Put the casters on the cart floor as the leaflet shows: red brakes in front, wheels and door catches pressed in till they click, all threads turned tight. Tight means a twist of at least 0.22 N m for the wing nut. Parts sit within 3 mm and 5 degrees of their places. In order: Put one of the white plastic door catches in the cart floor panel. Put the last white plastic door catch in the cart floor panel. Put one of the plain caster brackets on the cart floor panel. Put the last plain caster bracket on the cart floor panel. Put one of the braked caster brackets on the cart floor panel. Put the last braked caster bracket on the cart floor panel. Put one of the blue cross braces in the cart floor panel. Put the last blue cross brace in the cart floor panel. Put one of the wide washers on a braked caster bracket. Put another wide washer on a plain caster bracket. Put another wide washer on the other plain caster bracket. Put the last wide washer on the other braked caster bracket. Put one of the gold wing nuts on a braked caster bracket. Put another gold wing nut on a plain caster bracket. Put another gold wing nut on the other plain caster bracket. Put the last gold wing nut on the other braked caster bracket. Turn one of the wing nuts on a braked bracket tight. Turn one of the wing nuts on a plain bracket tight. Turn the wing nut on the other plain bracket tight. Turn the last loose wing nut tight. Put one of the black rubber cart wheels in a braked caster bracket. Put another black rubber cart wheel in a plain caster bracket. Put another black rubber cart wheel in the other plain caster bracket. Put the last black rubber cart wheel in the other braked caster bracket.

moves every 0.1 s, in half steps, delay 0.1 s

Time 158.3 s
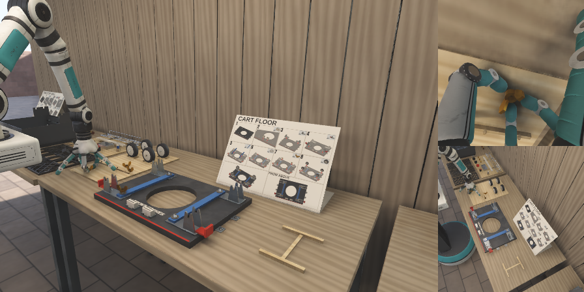C516 R354613539500600500476500597028t500479633i612464629m513518633r487518633l387463629e345458499

Rt500504500m497496500r503496500
Rt500504500m497496500r503496500
Rt500504500m497496500r502496500
Rt500504500m497496500r502496500
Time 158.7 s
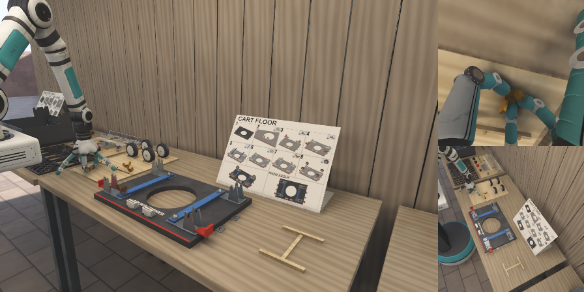C516 R354613539500600500476500597017t500484632i612464629m510513632r490514632l387463629e345458499

Rt500501499m500499499r500499499l500500501
Rt500503497i498501502m498497497r502497497l502501502
Rt500506494i496501504m497495495r504495495l505502505
Rt500507495i494502505m496495496l506502505
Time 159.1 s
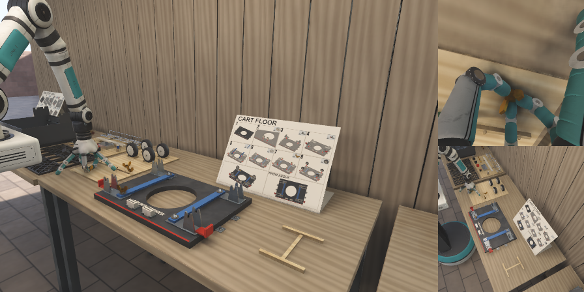C516 R354613539500600500476500597014t500485632i612464629m509512632r491513632l387463629e345458499

Ri494502505r504495496l506502505
Ri494502505l506502505
Ri494502505l506502505
Ri494502504l506502505
